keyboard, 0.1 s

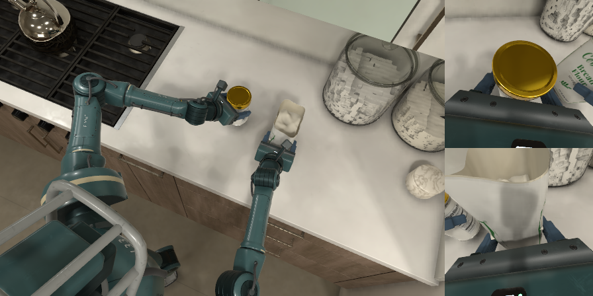R 204 986 490, 33 47 82, 93 0 -38, 78. L 69 976 617, 65 58 50, 60 1 -80, 77. Camera 1075, 1 91 42, 100 -1 0

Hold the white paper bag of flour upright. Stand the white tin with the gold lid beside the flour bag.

R> x3 L> d6 f6 s11 e2 x6
